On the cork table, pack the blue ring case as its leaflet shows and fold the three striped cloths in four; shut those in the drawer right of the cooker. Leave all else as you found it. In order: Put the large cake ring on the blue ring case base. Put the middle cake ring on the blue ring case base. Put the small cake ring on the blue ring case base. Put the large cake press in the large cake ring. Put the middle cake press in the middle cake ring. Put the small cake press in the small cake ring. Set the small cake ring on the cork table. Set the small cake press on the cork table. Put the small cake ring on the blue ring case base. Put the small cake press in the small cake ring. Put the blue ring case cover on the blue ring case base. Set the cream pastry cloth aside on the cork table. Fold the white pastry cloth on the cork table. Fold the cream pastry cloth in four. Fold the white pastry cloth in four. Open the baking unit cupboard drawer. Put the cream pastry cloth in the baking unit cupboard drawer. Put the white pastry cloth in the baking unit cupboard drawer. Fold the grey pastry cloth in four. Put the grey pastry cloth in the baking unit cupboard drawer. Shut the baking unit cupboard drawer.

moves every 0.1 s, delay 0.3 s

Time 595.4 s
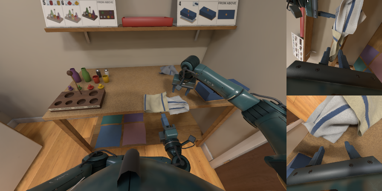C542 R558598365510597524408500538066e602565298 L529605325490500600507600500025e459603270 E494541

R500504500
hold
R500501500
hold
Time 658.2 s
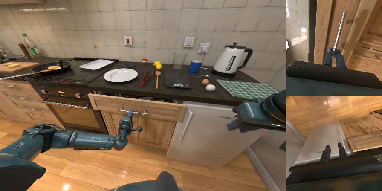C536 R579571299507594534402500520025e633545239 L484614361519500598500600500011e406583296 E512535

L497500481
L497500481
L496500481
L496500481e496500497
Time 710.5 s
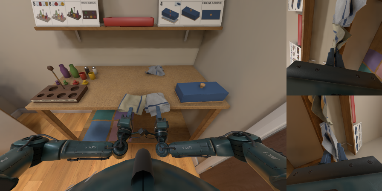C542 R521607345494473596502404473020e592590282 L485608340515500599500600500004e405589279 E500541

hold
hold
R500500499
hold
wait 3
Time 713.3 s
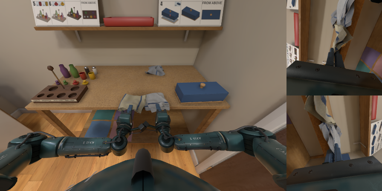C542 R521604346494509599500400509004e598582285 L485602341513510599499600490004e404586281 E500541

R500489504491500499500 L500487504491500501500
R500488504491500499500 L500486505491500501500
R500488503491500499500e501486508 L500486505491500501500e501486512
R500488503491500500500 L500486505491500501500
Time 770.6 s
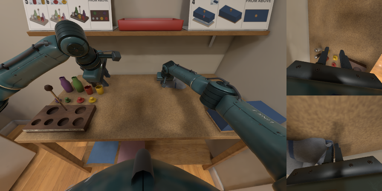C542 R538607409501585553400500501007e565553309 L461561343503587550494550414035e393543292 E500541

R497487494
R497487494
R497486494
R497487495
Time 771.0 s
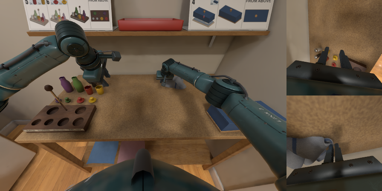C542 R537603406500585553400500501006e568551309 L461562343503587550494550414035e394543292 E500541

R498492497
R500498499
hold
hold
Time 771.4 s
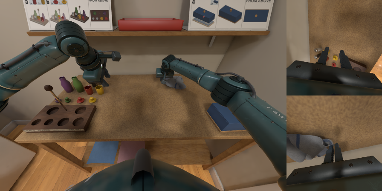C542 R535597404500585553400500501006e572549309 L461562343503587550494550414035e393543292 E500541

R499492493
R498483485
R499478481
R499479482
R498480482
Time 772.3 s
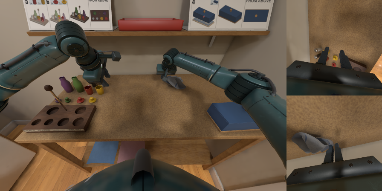C542 R534586394500585553400500501006e583543306 L461562343503587550494550414035e393543292 E500541

R497481484498506500500
R497482484497507500500
R496482485497508501500
R495483485497508501500
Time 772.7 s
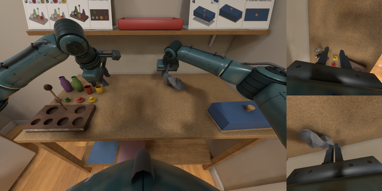C542 R533576387502585552400500504006e586538305 L461561343503587550494550414035e394543292 E500541

R495483485497508500500
R496483484497508500500
R496483484497508501500
R496483484497507501500
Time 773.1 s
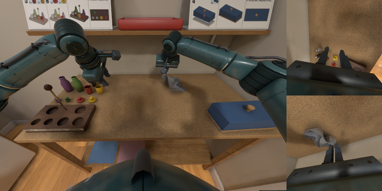C542 R531569380507587548401499515006e585533306 L461561343503587550494550414035e394543292 E500541

R496483485497507500500
R496482485497508500500
R496483486497509501500
R496484486496510502500
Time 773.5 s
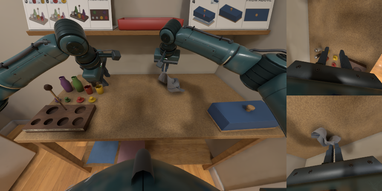C542 R530561373511589544404499526006e583529306 L461561343503587550494550414035e394543292 E500541

R496486487496510502500
R495487488496511503500e492485500
R494487488496512503500e493481498
R495487488496512503500e493480497
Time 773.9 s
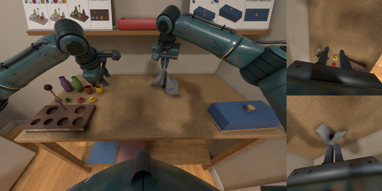C542 R528554367515592537408499539006e580525306 L461561343503587550494550414035e394543292 E500541

R495487489495511503500e493481496
R495487489495511503500e492481496
R495486488496512503500e493481495
R495487488496512503500e494482494
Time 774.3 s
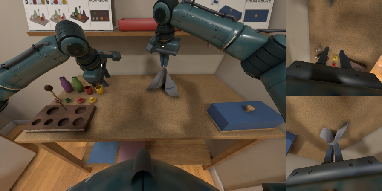C542 R526550363517594530415498553006e577520306 L461562343503587550494550414035e394543292 E500541

R495487488496511503500e493482494
R495487488496511503500e493483494
R495486489496512503500e493483493
R494487489496512503500e492484494
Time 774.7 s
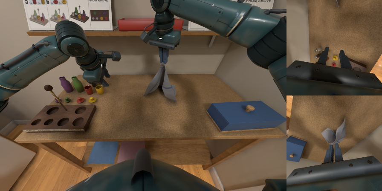C542 R524544357517596520427498568006e574510303 L461562343503587550494550414035e393543292 E500541

R494488490496511504500e493485494
R495489491498511504500
R495489493501511504500
R494491494503511504500
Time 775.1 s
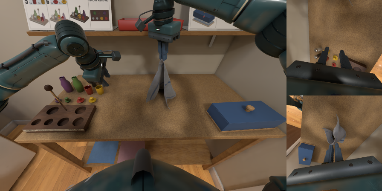C542 R522539353516598513438499579006e571505301 L461561343503587550494550414035e394543292 E500541

R495492495503511505500
R495492495503511505500
R495491495503511505500
R495491495503512504500
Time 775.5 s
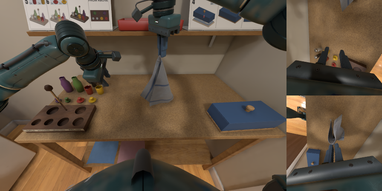C542 R519534349511599511454495589006e571501299 L461562343503587550494550414035e394543292 E500541

R495492495503512504500
R495492495503511504500
R495492495503511505500e503493495
R495491495503511505500e502492494
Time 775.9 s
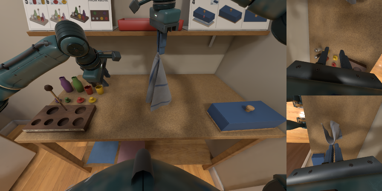C542 R517530347506599514471488595006e573499297 L461562343503587550494550414035e393543292 E500541

R495491495502511504500e502493494
R495492495502511504500
R496493496503510504500
R498495497502507503500
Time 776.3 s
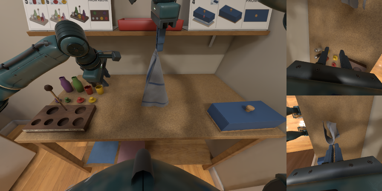C542 R515527345503598518486483597006e574497296 L461561343503587550494550414035e393543292 E500541

R499498499
hold
hold
hold
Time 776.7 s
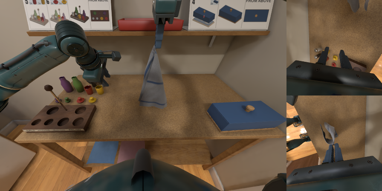C542 R513524343500598521501479598006e574495294 L461562343503587550494550414035e393543292 E500541

hold
hold
hold
hold
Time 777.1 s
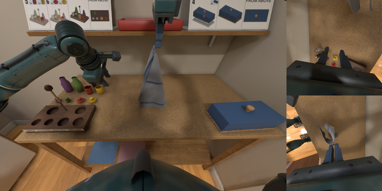C542 R513524343500598521501479598006e574495294 L461562343503587550494550414035e393543292 E500541

hold
hold
hold
hold
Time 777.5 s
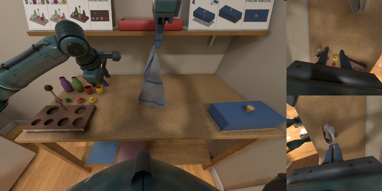C542 R513524343500598521501479598006e574495294 L461562343503587550494550414035e393543292 E500541

hold
hold
hold
hold
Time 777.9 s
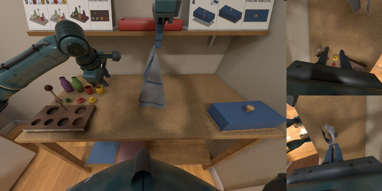C542 R513524343500598521501479598006e574495294 L461562343503587550494550414035e393543292 E500541

hold
hold
hold
hold
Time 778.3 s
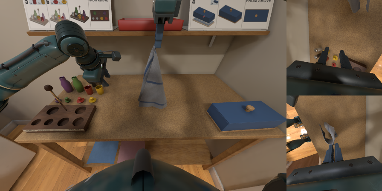C542 R513524343500598521501479598006e574495294 L461562343503587550494550414035e393543292 E500541

hold
hold
hold
hold
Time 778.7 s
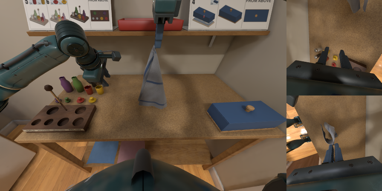C542 R513524343500598521501479598006e574495294 L461562343503587550494550414035e393543292 E500541

hold
hold
hold
L502501499499495495500
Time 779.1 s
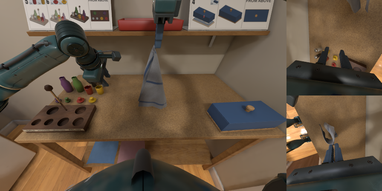C542 R513524343500598521501479598006e574495294 L461562343503587550494550414035e393543292 E500541

L505501498499490489500
L506502497499488487500
L505502497499488487500
L505502497499488487500
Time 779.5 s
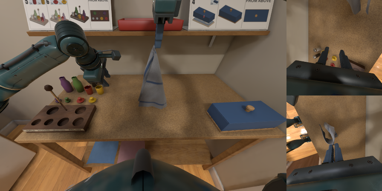C542 R513524343500598521501479598006e574495294 L462562342506587549504549413035e393544292 E500541

L506501497499488487500
L506501497498488488500
L506502498498488488500
L506502498498488487500
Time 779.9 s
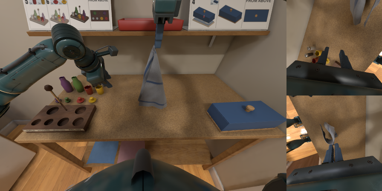C542 R513524343500598521501479598006e574495294 L464562341513586550526545415035e393547291 E500541

L505502498497488487500
L505502497496489487500
L505502497496489487500
L505503497496489487500
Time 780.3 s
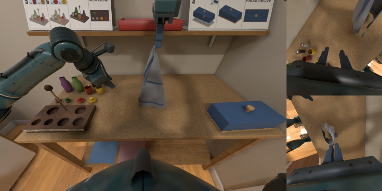C542 R513524343500598521501479598006e574495294 L467563340521584550551534421035e392551290 E500541

L506502498497488488500
L505502498496488488500
L506502498496489487497
L505503497495489487500
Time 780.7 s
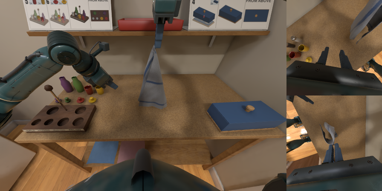C542 R513524343500598521501479598006e574495294 L469564339527583549567520428035e391553289 E500541

L505503497495489488500
L505502498494489488500
L505503498494489487500
L505503498494489487500
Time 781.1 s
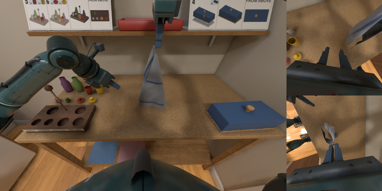C542 R513524343500598521501479598006e574495294 L471565338535580548582499442032e391557287 E500541

L504503498494490488500e497504495
L505502498494490488500
L505503498494489488500
L505503498493490487500
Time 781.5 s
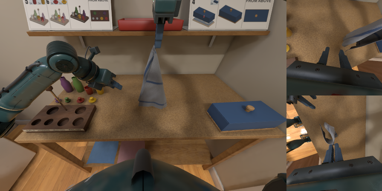C542 R513524343500598521501479598006e574495294 L473566337542578547588479457032e390560285 E500541

L504503498493490488500
L504503498492490488500
L505503498492490488500
L505504498492491488500
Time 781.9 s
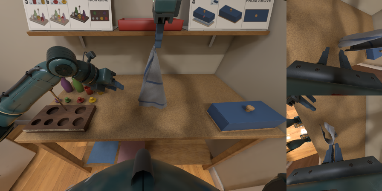C542 R513524343500598521501479598006e574495294 L475567336548575546588461472032e389562284 E500541

L504504498492491488500
L504503498492490488500
L504503498492490488500
L505504498491491488500
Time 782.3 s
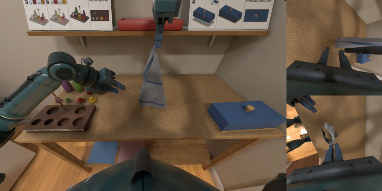C542 R513524343500598521501479598006e574495294 L477569335555571544581442493032e389567281 E500541

L504504498490492488500
L504504498490492488500
L504504498490491489500
L504504498489491489500
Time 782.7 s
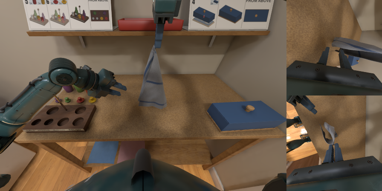C542 R513524343500598521501479598006e574495294 L479570334561567543569429512032e389571278 E500541

L504503499490492488500
L504504499490492488500
L504505498490492489500
L504504498489492489500
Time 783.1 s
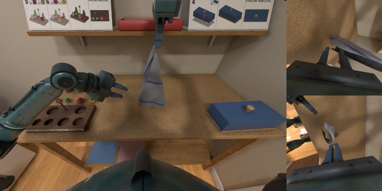C542 R513524343500598521501479598006e574495294 L481572333565564541556423530032e389573277 E500541

L504504498488493489500
L504505499488493489500
L504505499488493489500
L503505498488493490500
